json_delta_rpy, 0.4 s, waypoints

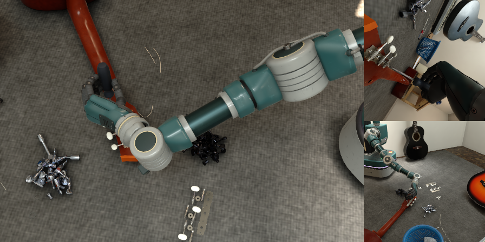R 586 -571 146, -57 -79 -24, 82 -57 -8, 19, tips 4 28 123, 21 61 125, 4 63 126, -12 64 123, -27 63 109. Camera 823 -87 1004, -34 -33 -88, -80 60 8

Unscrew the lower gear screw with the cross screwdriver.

{"arm": {"position": {"x": -0.1, "y": 0.5, "z": -3.4}, "rotation": {"roll": -0.3, "pitch": -0.6, "yaw": -0.5}, "grip": 0.03, "thumb": {"thumb_x": 4.5, "thumb_y": 22.0, "thumb_z": -6.2}, "index": {"index_x": -0.4, "index_y": -9.9, "index_z": -3.3}, "middle": {"middle_x": 1.0, "middle_y": -6.2, "middle_z": -2.1}, "ring": {"ring_x": -0.3, "ring_y": -3.6, "ring_z": -1.1}}}
